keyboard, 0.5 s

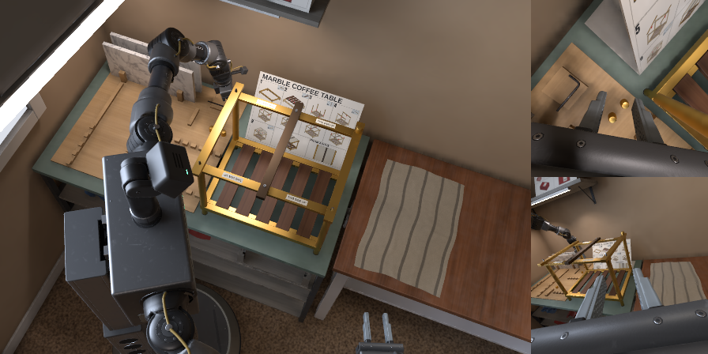R 363 1366 353, 2 14 99, 100 1 -2, 40. L -41 1683 1282, 24 97 -5, 15 -9 -99, 38. Base. Camera 1849, 5 87 49, 100 -5 0

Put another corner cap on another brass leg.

L> a29 f71 s46 i5 q1 l1
